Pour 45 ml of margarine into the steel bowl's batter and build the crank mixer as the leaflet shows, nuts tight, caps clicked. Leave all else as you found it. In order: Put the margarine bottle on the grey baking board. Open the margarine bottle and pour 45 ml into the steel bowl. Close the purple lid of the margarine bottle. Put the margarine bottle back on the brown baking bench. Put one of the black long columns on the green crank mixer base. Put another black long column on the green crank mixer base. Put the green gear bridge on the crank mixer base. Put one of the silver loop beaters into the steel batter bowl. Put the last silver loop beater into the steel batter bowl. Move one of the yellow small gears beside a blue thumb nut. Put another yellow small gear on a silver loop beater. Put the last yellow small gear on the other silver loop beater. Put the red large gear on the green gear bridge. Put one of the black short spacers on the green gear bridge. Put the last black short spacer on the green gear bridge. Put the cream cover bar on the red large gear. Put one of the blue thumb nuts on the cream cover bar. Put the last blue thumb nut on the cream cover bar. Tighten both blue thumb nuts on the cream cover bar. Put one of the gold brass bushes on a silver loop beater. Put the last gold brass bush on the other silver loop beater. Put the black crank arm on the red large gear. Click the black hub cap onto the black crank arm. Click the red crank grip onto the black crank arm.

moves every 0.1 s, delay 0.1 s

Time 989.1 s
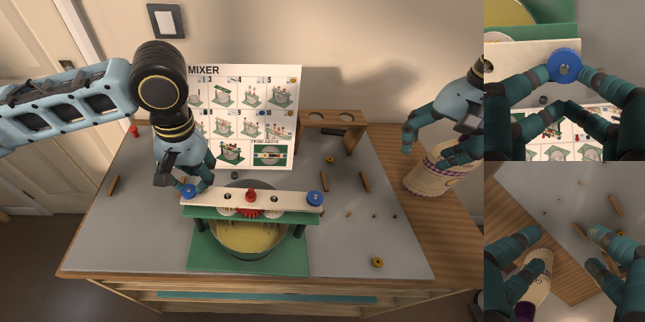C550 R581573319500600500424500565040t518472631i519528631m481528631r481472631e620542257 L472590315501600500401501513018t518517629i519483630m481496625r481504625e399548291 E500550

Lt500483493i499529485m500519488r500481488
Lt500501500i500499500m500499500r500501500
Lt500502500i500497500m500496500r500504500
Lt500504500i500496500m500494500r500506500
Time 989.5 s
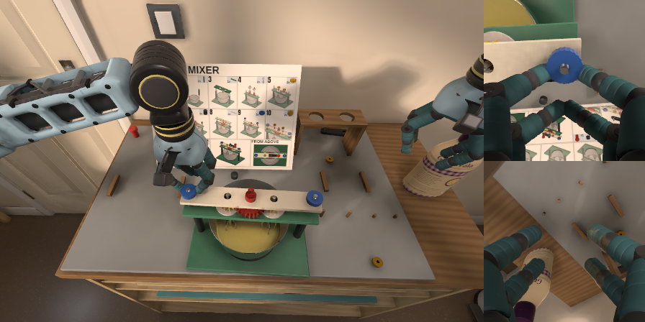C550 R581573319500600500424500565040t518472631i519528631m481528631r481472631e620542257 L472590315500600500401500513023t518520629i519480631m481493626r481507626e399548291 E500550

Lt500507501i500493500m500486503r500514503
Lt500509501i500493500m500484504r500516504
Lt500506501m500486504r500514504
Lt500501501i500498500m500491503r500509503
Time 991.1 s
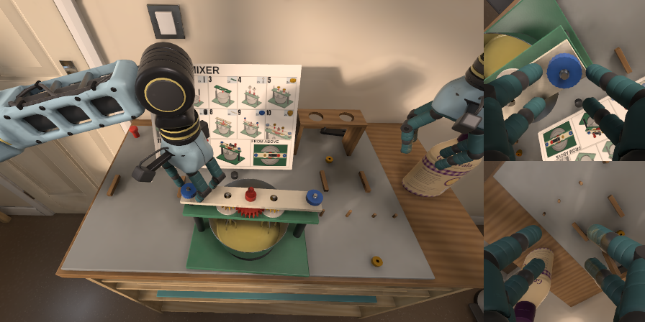C550 R581573320500600500424500565040t518472631i519528631m481528631r481472631e619542258 L474590313500600500427500569038t518527631i519473631m481473631r481527631e401549293 E500550

L501500496500520500500
L501500496500520500500e501499501
L500500497500515500500e502497500
hold
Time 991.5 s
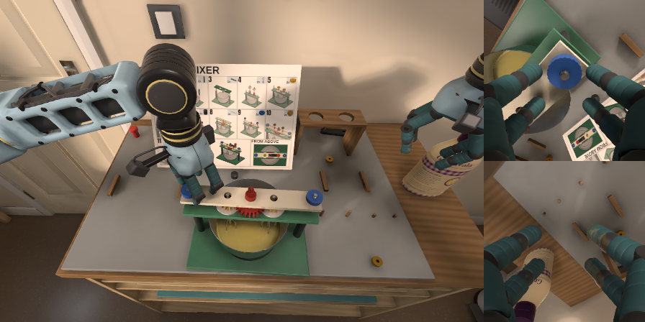C550 R581573320500600500424500565040t518472631i519528631m481528631r481472631e619542258 L475590312500600500446500584038t518527631i519473631m481473631r481527631e402549294 E500550

L499500498500503500500
L499499499
hold
hold
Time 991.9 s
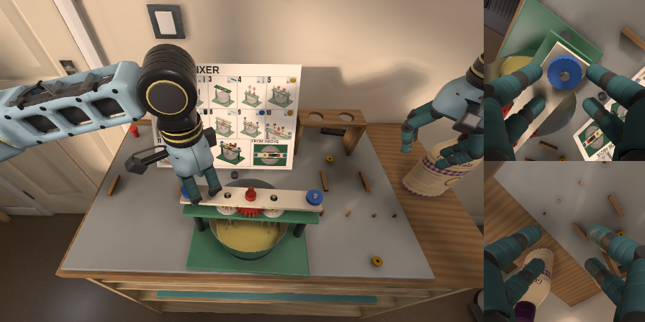C550 R581573320500600500424500565040t518472631i519528631m481528631r481472631e619542258 L475590312500600500448500585038t518527631i519473631m481473631r481527631e402548294 E500550

hold
hold
hold
hold
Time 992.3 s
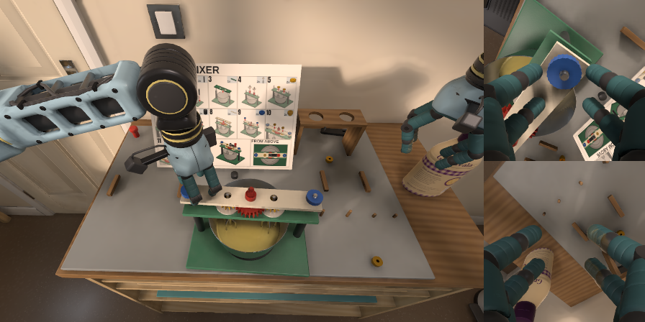C550 R581573320500600500424500565040t518472631i519528631m481528631r481472631e619542258 L475590312500600500448500585038t518527631i519473631m481473631r481527631e402548294 E500550

hold
hold
hold
hold
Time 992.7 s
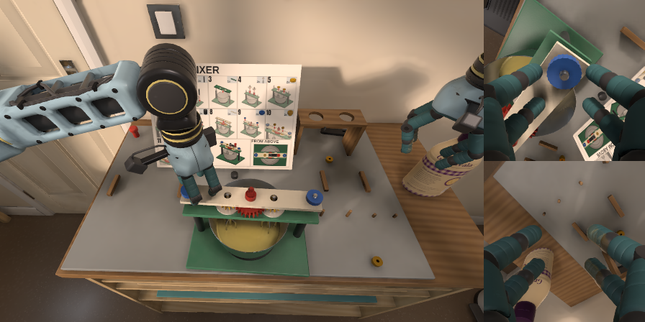C550 R581573320500600500424500565040t518472631i519528631m481528631r481472631e619542258 L475590312500600500448500585038t518527631i519473631m481473631r481527631e402548294 E500550

hold
hold
hold
hold
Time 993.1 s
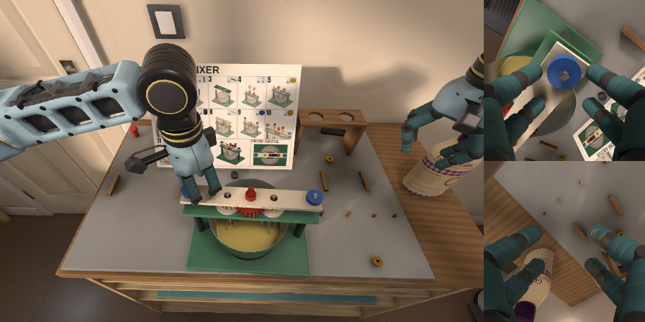C550 R581573320500600500424500565040t518472631i519528631m481528631r481472631e619542258 L475590312500600500448500585038t518527631i519473631m481473631r481527631e402548294 E500550

hold
hold
hold
hold
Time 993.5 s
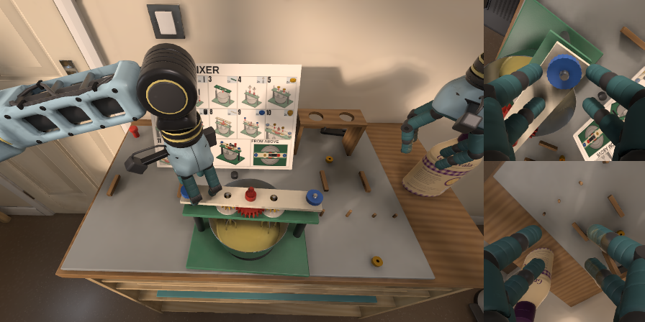C550 R581573320500600500424500565040t518472631i519528631m481528631r481472631e619542258 L475590312500600500448500585038t518527631i519473631m481473631r481527631e402548294 E500550

hold
hold
hold
hold
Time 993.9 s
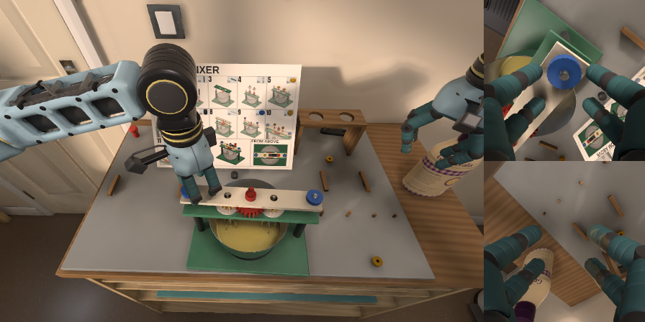C550 R581573320500600500424500565040t518472631i519528631m481528631r481472631e619542258 L475590312500600500448500585038t518527631i519473631m481473631r481527631e402548294 E500550

hold
hold
hold
hold
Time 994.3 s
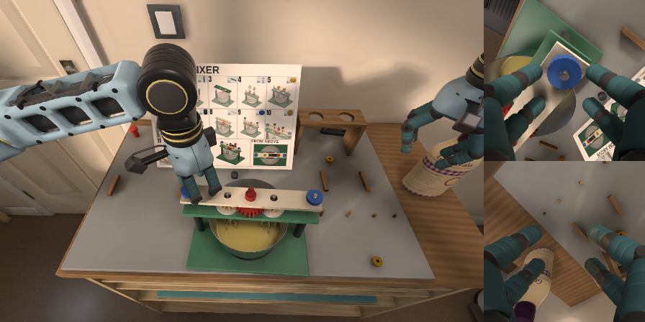C550 R581573320500600500424500565040t518472631i519528631m481528631r481472631e619542258 L475590312500600500448500585038t518527631i519473631m481473631r481527631e402548294 E500550

hold
hold
hold
hold
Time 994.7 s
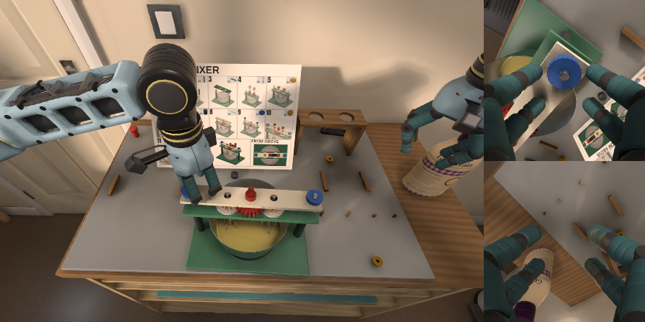C550 R581573320500600500424500565040t518472631i519528631m481528631r481472631e619542258 L475590312500600500448500585038t518527631i519473631m481473631r481527631e402548294 E500550

hold
hold
hold
hold
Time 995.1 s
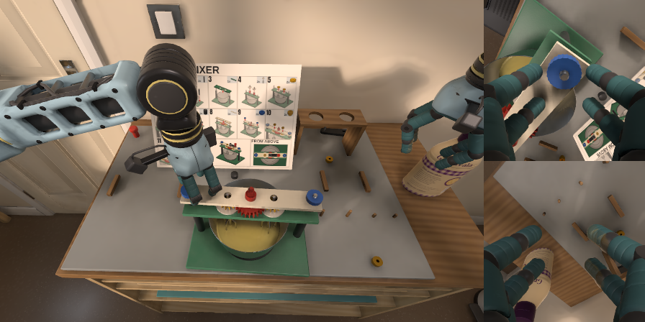C550 R581573320500600500424500565040t518472631i519528631m481528631r481472631e619542258 L475590312500600500448500585038t518527631i519473631m481473631r481527631e402548294 E500550

hold
Lt500492500i500508500m500507500r500492500
Lt500488500i500512500m500511500r500489500
Lt500489500i500512500m500511500r500489500
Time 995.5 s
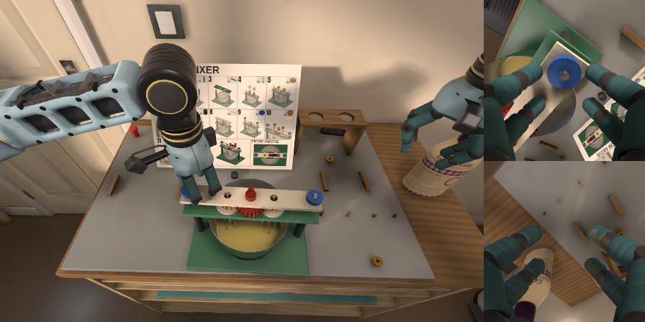C550 R581573320500600500424500565040t518472631i519528631m481528631r481472631e619542258 L475590312500600500448500585027t518521631i519478631m481478631r481521631e402548294 E500550

Lt501500500i500499500m500504500r500495500
Lt500501499i500499499m500504500r500496500
Lt500493497i500509497m500505498r500495498
Lt500486496i500519494m500513495r500487495
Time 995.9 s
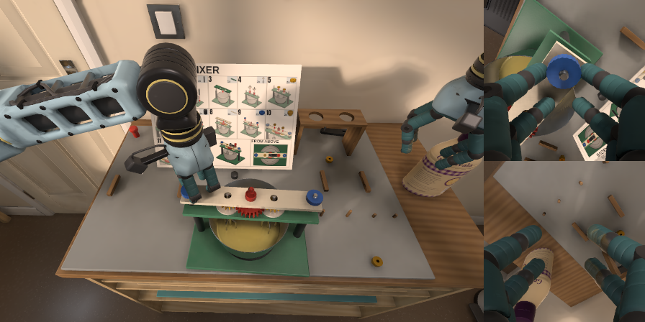C550 R581573320500600500424500565040t518472631i519528631m481528631r481472631e619542258 L475590312500600500448500585026t518521631i519478631m481485630r481514631e402548294 E500550

Lt500481493i500526490m500519491r500481490
Lr500484492
Li500525490m500510495r500490495
hold
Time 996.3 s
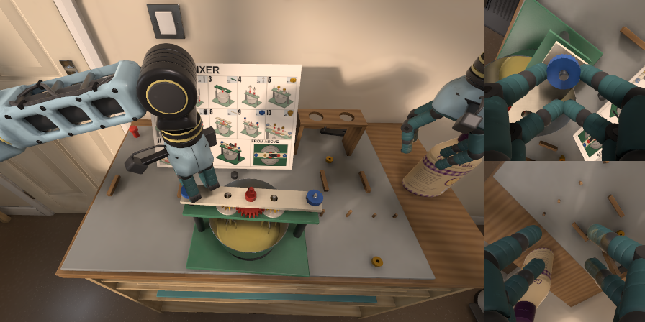C550 R581573320500600500424500565040t518472631i519528631m481528631r481472631e620542258 L475590312500600500448500585023t518519631i519479631m481494627r481505626e402548294 E500550

hold
hold
hold
hold
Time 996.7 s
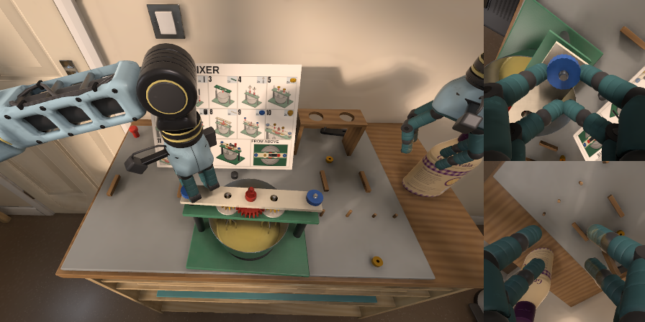C550 R581573320500600500424500565040t518472631i519528631m481528631r481472631e620542258 L475590312500600500448500586023t518519631i519480631m481494627r481505627e402548294 E500550

Lt501481493i500528488m500512494r500488494
Lt501469483i500544471m500528479r500472479
Lt501458470i500555448m500540459r500461458
Lt500458469i500555447m500540458r500461457
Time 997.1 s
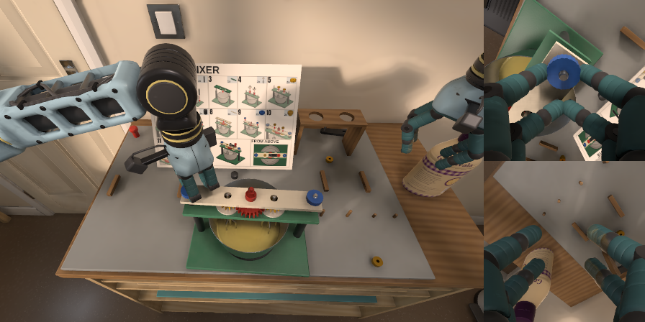C550 R581573320500600500424500565040t518472631i519528631m481528631r481472631e619542258 L475590312500600500448500586022t518518630i519480631m481495626r481504626e402548294 E500550

Li500554446
hold
Lt501459471
hold
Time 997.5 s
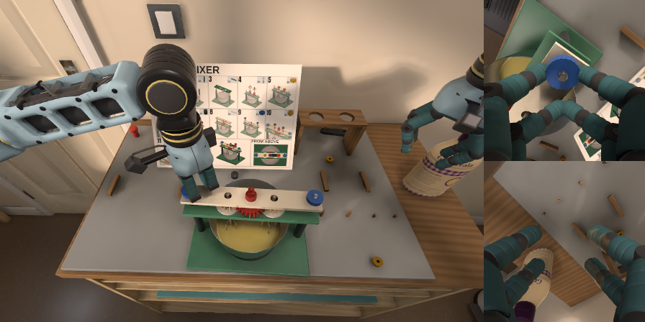C550 R581573320500600500424500565040t518472631i519528631m481528631r481472631e620542257 L475590312500600500449500586021t517517630i519480631m481495626r481504626e402549293 E500550

hold
hold
hold
hold
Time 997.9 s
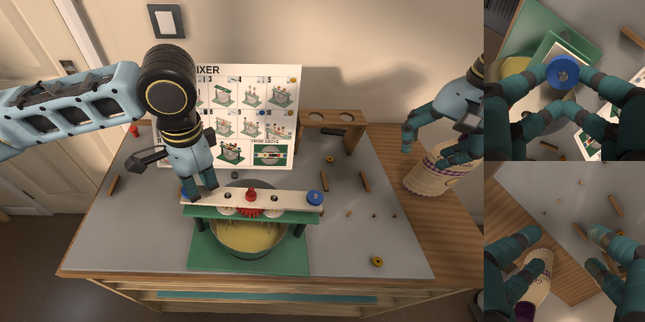C550 R581573320500600500424500565040t518472631i519528631m481528631r481472631e620542257 L475590312500600500449500586021t518517630i519480631m481495626r481504626e402548293 E500550

hold
hold
hold
hold
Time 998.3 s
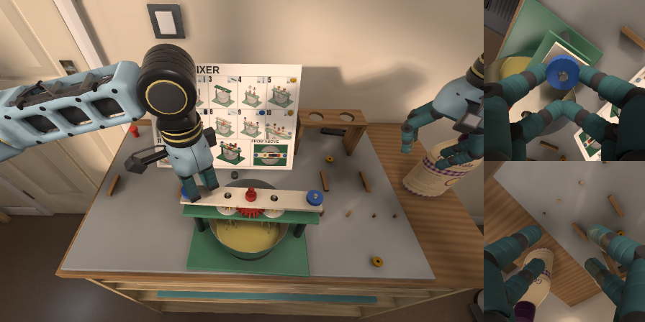C550 R581573320500600500424500565040t518472631i519528631m481528631r481472631e620542257 L475590312500600500449500586021t518517630i519480631m481495626r481504626e402548293 E500550

hold
hold
L501499497501506500500
L501499496501513500500
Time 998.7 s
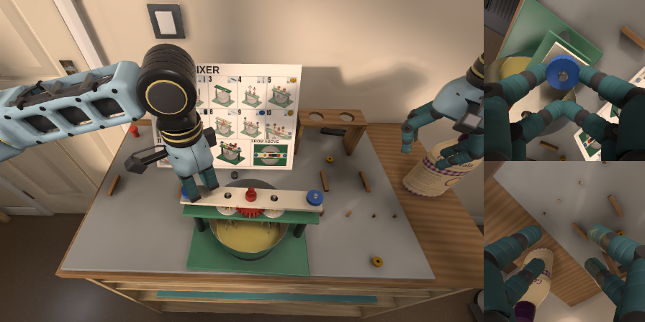C550 R581573320500600500424500565040t518472631i519528631m481528631r481472631e620542257 L475590312500600500449500586021t518517630i519480631m481495626r481504626e402549293 E500550

L501499495500518500500
L501499495500520500500
L501499495500520500500
L501499495500520500500
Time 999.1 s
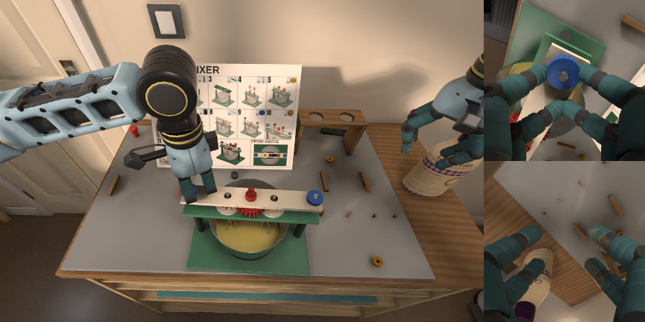C550 R581573320500600500424500565040t518472631i519528631m481528631r481472631e620542257 L476590311501600500469500595020t519517630i519481631m481495626r481504626e402549293 E500550

L500499495500514500500
hold
hold
hold
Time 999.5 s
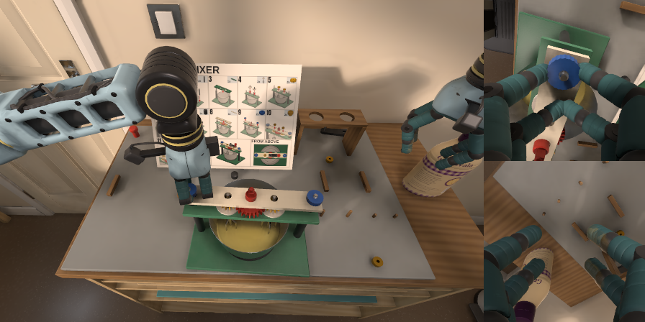C550 R581573320500600500424500565040t518472631i519528631m481528631r481472631e620542257 L476590310501600500482500598020t520517630i519481630m481495626r481504626e402549293 E500550

hold
hold
hold
hold
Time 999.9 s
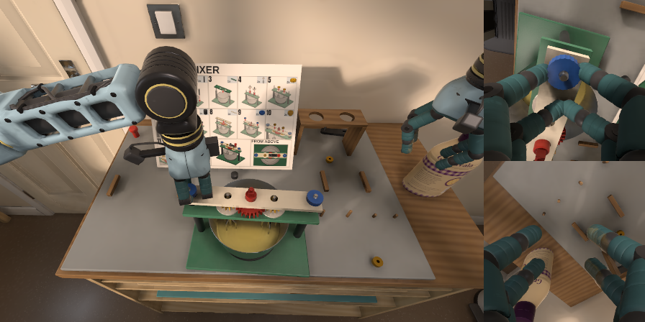C550 R581573319500600500424500565040t518472631i519528631m481528631r481472631e620542257 L476590310501600500482500598020t520517630i519481630m481495626r481504626e402549293 E500550

hold
hold
hold
hold
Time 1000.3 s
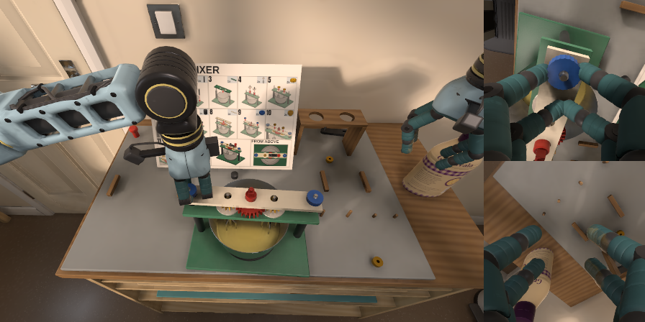C550 R581573319500600500424500565040t518472631i519528631m481528631r481472631e620542257 L476590310501600500482500598020t520517630i519481630m481495626r481504626e402549293 E500550

hold
L500499498500502501500
L500499497500508501500
L500499496501514500500
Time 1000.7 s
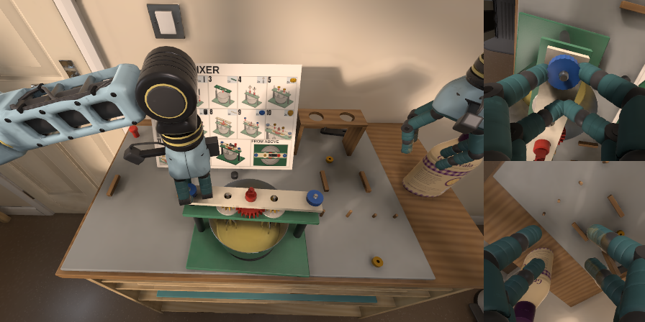C550 R581573319500600500424500565040t518472631i519528631m481528631r481472631e620542257 L476590310500600500483500599020t520517630i519481630m481495626r481504626e402549294 E500550

L500499495501518500500
L500499495500518500500
L500499496500513500500
hold
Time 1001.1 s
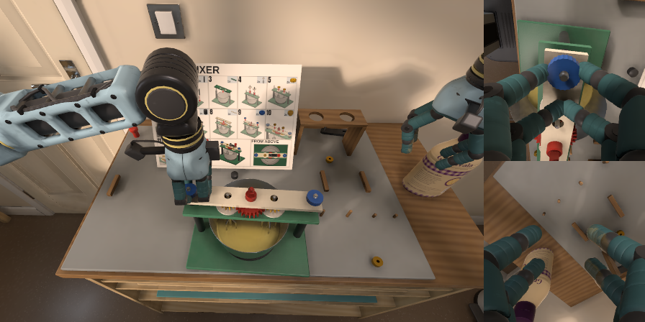C550 R581573320500600500424500565040t518472631i519528631m481528631r481472631e620542257 L476590309500600500501500600020t521517630i519481630m481495626r481504626e402550294 E500550

L500499498500504500500
hold
hold
hold
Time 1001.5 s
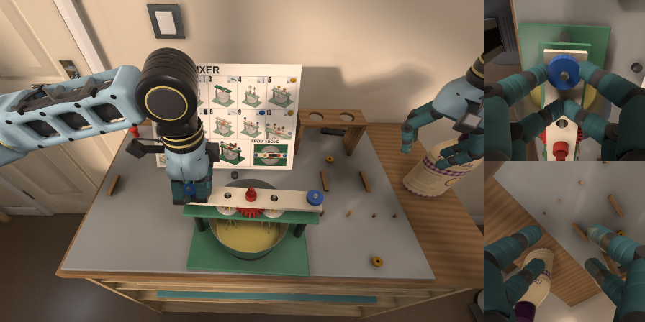C550 R581573320500600500424500565040t518472631i519528631m481528631r481472631e620542257 L476590309500600500504500600020t521517630i519481630m481495626r481504626e402550294 E500550

hold
Lt496459472i501553446
Li501553446
Li501553446
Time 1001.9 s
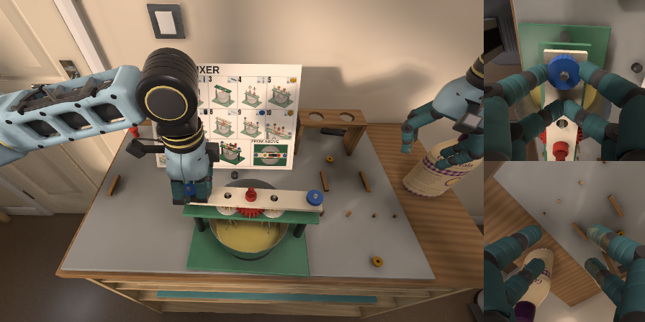C550 R581573320500600500424500565040t518472631i519528631m481528631r481472631e620542257 L476590309500600500504500600020t521517630i519481630m481495626r481504626e402550294 E500550

Li502553446
Li502553446
Li502553446
Li502553446
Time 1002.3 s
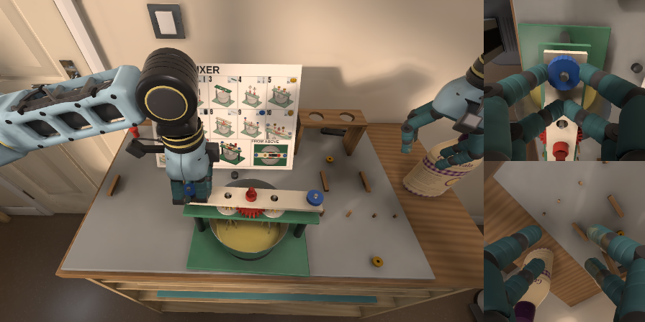C550 R581573320500600500424500565040t518472631i519528631m481528631r481472631e620542257 L476590309500600500504500600020t520517630i519481630m481495626r481504626e402550294 E500550

Li502553446
Lt499467481i502547464m500533471r500467471
Lt500488495i501520492m500513492r500487492
Lt500501500i500499500m500499500r500501500
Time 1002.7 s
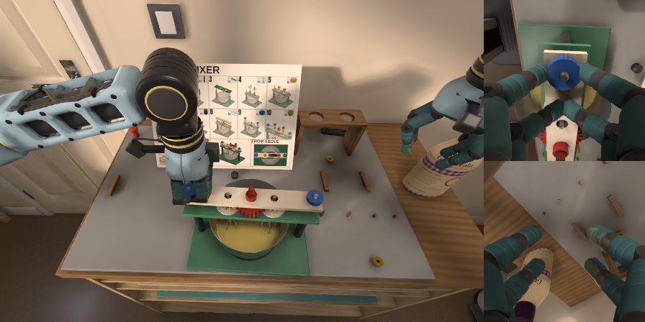C550 R581573320500600500424500565040t518472631i519528631m481528631r481472631e620542257 L476590309500600500504500600021t520518630i519481631m481495626r481504626e402550294 E500550

Lt499503500i500497500m500497500r500503500
Lt499504500i500495500m500496500r500504500
Lt499508500i500491500m500486503r500515503
Lt499509500i500493500m500484503r500517503
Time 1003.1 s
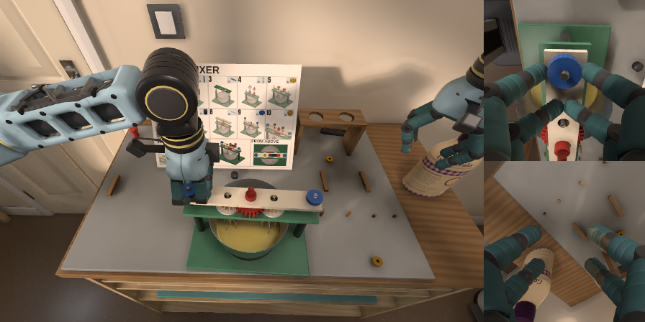C550 R581573320500600500424500565040t518472631i519528631m481528631r481472631e620542258 L476590309500600500506500600032t520524630i519475631m481489627r481510627e402550294 E500550

Lt499504500i500498500m500486503r500515503
Lt499500501m500491502r500509502
Lr500505501
Lm500497501r500503501
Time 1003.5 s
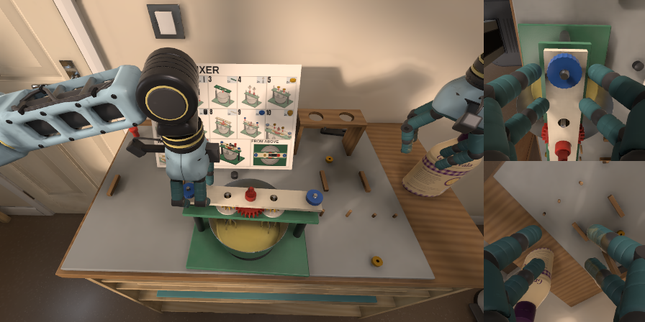C550 R581573320500600500424500565040t518472631i519528631m481528631r481472631e619542258 L476590309500600500506500600039t518528631i519472631m481475630r481524630e402550294 E500550

hold
hold
hold
hold
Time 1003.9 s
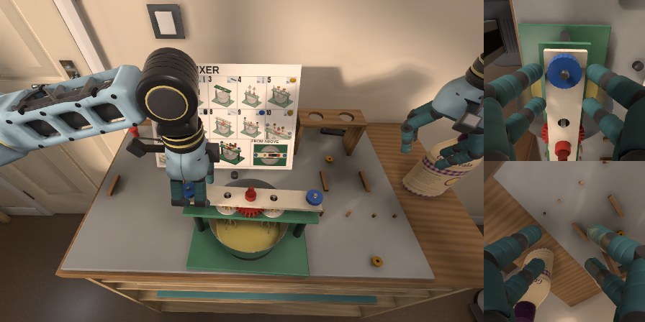C550 R581573320500600500424500565040t518472631i519528631m481528631r481472631e619542258 L476590309500600500506500600038t518527631i519473631m481474631r481526631e402550294 E500550

hold
hold
hold
hold
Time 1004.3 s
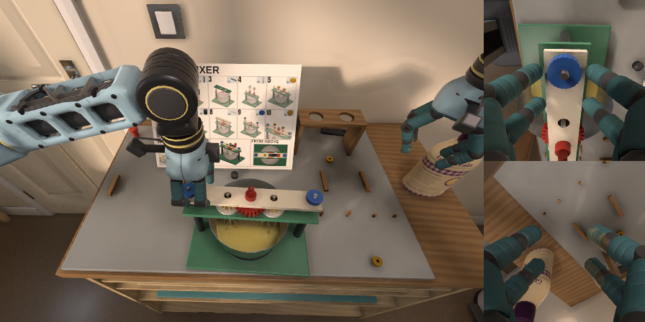C550 R581573320500600500424500565040t518472631i519528631m481528631r481472631e619542258 L476590309500600500506500600038t518527631i519473631m481474631r481527631e402550294 E500550

hold
hold
hold
hold
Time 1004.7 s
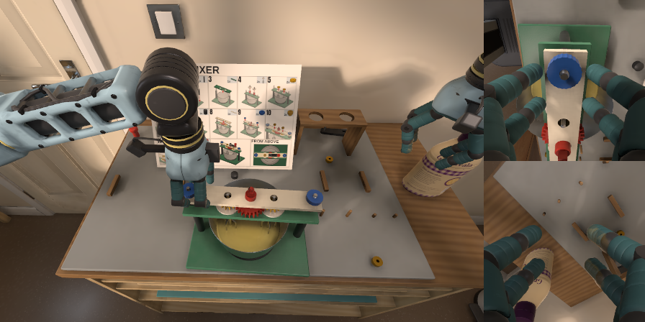C550 R581573320500600500424500565040t518472631i519528631m481528631r481472631e619542258 L476590309500600500506500600038t518527631i519473631m481474631r481527631e402550294 E500550

hold
hold
hold
hold
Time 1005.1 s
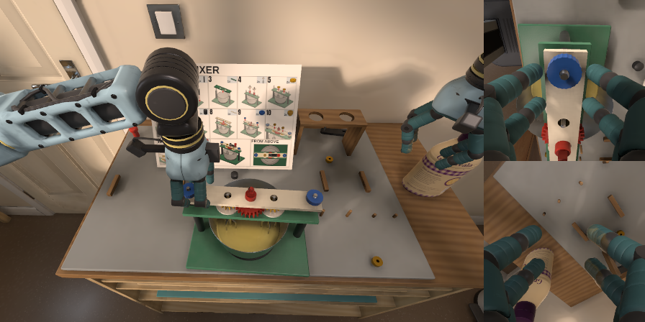C550 R581573320500600500424500565040t518472631i519528631m481528631r481472631e619542258 L476590309500600500506500600038t518527631i519473631m481474631r481527631e402550294 E500550

hold
hold
hold
hold
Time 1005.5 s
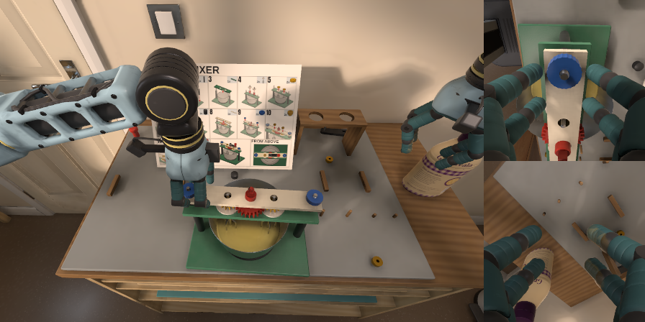C550 R581573320500600500424500565040t518472631i519528631m481528631r481472631e619542258 L476590309500600500506500600038t518527631i519473631m481474631r481527631e402550294 E500550

hold
hold
hold
hold
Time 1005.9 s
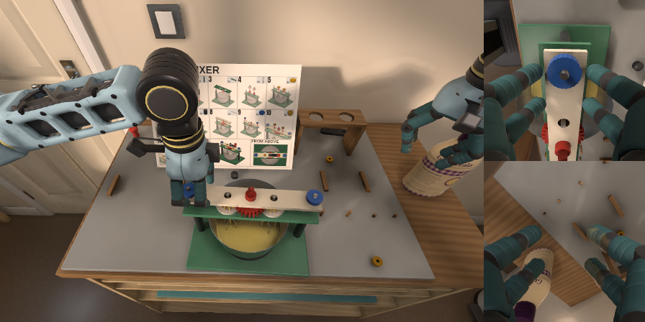C550 R581573320500600500424500565040t518472631i519528631m481528631r481472631e619542258 L476590309500600500506500600038t518527631i519473631m481474631r481527631e402550294 E500550

hold
hold
hold
hold
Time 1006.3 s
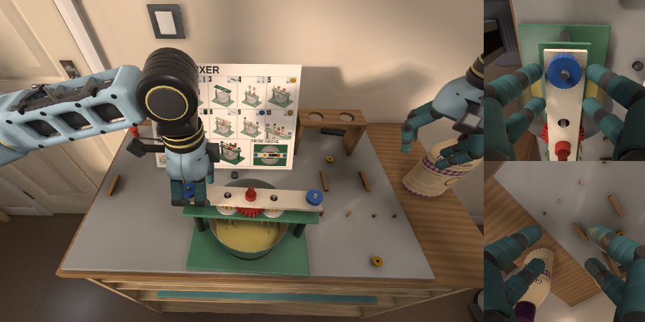C550 R581573320500600500424500565040t518472631i519528631m481528631r481472631e619542258 L476590309500600500506500600038t518527631i519473631m481474631r481527631e402550294 E500550

hold
hold
hold
hold
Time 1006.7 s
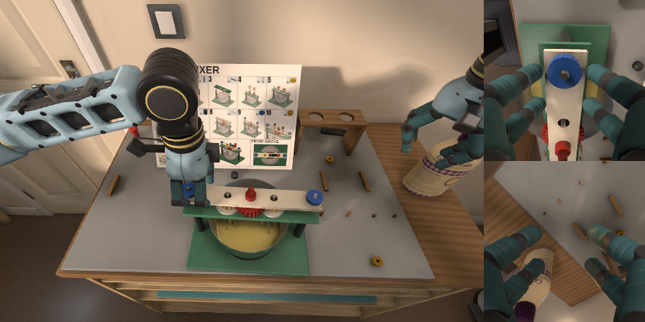C550 R581573320500600500424500565040t518472631i519528631m481528631r481472631e619542258 L476590309500600500506500600038t518527631i519473631m481474631r481527631e402550294 E500550

hold
hold
hold
hold
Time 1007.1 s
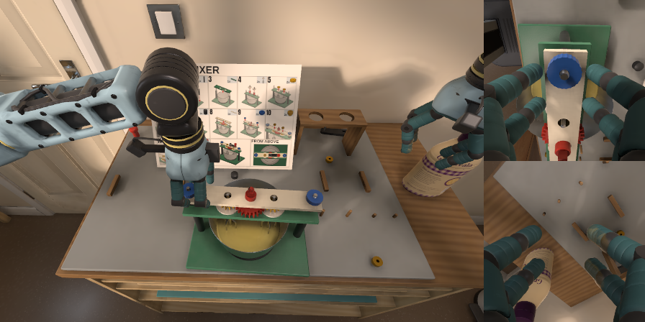C550 R581573320500600500424500565040t518472631i519528631m481528631r481472631e619542258 L476590309500600500506500600038t518527631i519473631m481474631r481527631e402550294 E500550

hold
hold
hold
L499499498
